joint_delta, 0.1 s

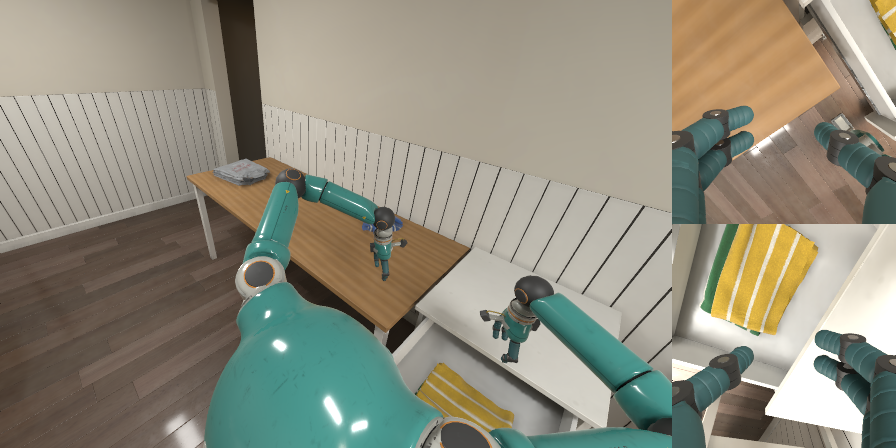R joints 83 66 -65 108 86 -88 31, 474 -213 1003, 17 -1 -99, 85 50 14, 49, tips 0 -34 145, 12 33 147, -12 32 147. L joints 112 67 -103 108 -81 66 -70, 477 201 1006, 18 -1 -98, -63 -77 -11, 49, tips 0 34 145, 12 -32 147, -12 -33 147. Torso joints 487. Base. Camera -210 -204 1666, 62 58 -52, 71 -71 5

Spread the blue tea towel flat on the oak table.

R500500500500500500499501t500500500i500499500m500500500 L500499500500500500500501t500500500i500500500m500499500 B500534500
